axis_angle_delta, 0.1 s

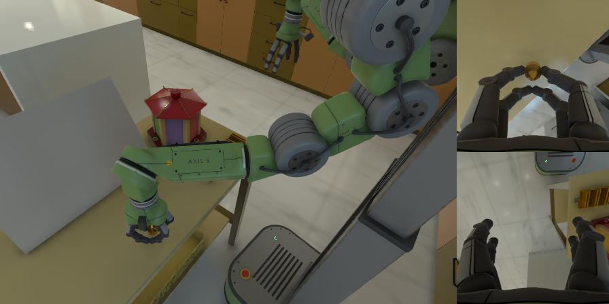R 433 -259 1064, 0 0 -100, 0 100 0, 126, tips 18 -74 147, 18 74 147, -18 74 147, -18 -74 147. L 305 454 850, 0 1 -100, -72 -70 -1, 23, tips 19 19 146, 18 -19 146, -18 -7 143, -18 6 142. Base. Camera -18 605 1480, 43 -58 -69, -74 -67 10

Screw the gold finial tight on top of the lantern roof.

right position: 0.1 0.0 0.0; rotation: 0.23 -0.96 0.16 0.1
left position: 3.6 -2.6 2.4; rotation: -0.12 -0.01 0.99 6.0; gripper: 0.8; thumb: 0.0 -0.5 -0.1; index: 0.0 0.7 -0.2; middle: 0.0 -0.5 0.2; ring: 0.0 0.5 0.2
base: 0.0 0.0 0.0
